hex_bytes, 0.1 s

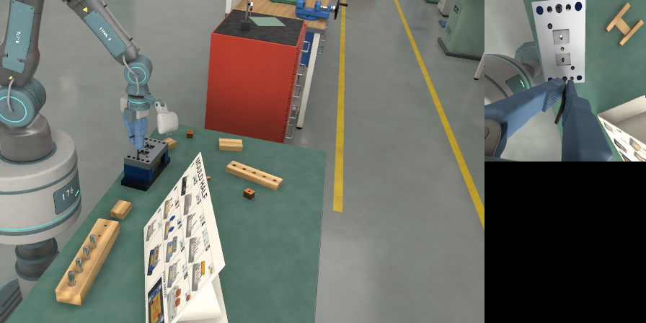R -250 774 1275, -1 100 -1, 80 0 -60, 4. Base. Camera 924, 6 53 84, 99 -11 0

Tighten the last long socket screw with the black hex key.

8008008008057FF997FFF800800800
